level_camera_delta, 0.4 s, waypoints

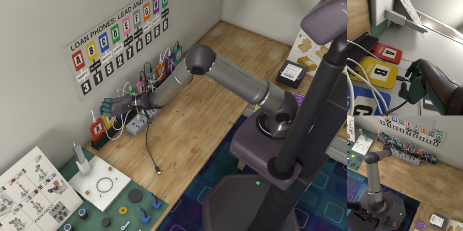R -297 993 902, -82 25 52, -57 -17 -81, 8, tips 18 30 107, 18 63 108, 6 44 74, -10 40 66, -21 39 59. Base. Camera 1168, 0 76 65, 100 0 0

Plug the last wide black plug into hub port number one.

R501498500500500500498t500502500i500499500m500500501r500500501l500500500 B500500500
